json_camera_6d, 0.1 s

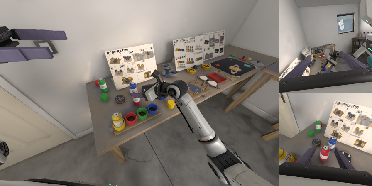R -5 -13 573, -58 0 81, 70 -50 50, 80. L -233 -139 255, 96 -14 25, 27 70 -66, 128. Base. Head 6 45. Camera 533, 0 -71 -71
{"right": {"position": [-0.005, -0.013, 0.573], "rotation": [-0.412, -0.864, -0.289, 0.702, -0.503, 0.504], "gripper": 0.080}, "left": {"position": [-0.233, -0.139, 0.255], "rotation": [0.074, -0.704, -0.706, 0.275, 0.695, -0.664], "gripper": 0.128}, "base": [0.000, 0.000, 0.000], "head": [0.102, 0.782]}

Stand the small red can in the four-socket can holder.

{"right": {"position": [-0.006, -0.011, 0.579], "rotation": [-0.413, -0.863, -0.290, 0.703, -0.505, 0.502], "gripper": 0.080}, "left": {"position": [-0.234, -0.139, 0.255], "rotation": [0.074, -0.704, -0.707, 0.277, 0.695, -0.663], "gripper": 0.128}, "base": [0.000, 0.000, 0.000], "head": [0.101, 0.782]}
